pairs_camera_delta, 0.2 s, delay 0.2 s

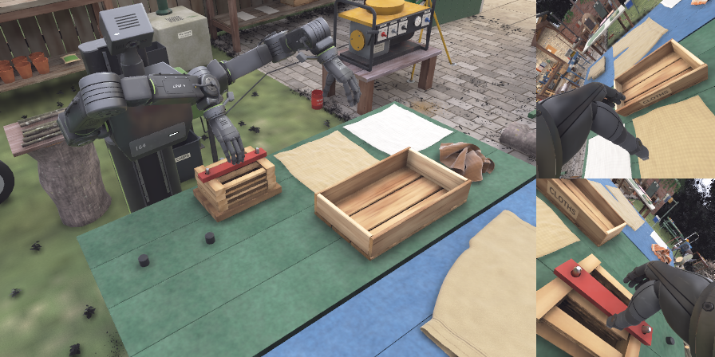R -102 -73 1272, 7 80 59, 59 45 -67, 64, tips 12 1 105, 18 77 106, 3 77 106, -11 78 102, -23 78 91. L 211 -240 1304, 6 80 60, -75 -36 56, 81, tips 13 10 103, 18 -89 104, 3 -90 105, -11 -90 102, -24 -88 86. Base. Camera 858, -6 -80 -60

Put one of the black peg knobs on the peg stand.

R: position x=+2 y=+6 z=-57 rotation rx=+0.5 ry=-3.3 rz=-2.3 grip=+16 thumb thumb_x=+0 thumb_y=-9 thumb_z=-1 index index_x=+0 index_y=+9 index_z=-1 middle middle_x=+0 middle_y=+9 middle_z=-1 ring ring_x=+0 ring_y=+8 ring_z=+0 little little_x=-1 little_y=+8 little_z=-3 | L: position x=+0 y=+0 z=+0 | base forward=+0 left=+0 turn_left=+0.0
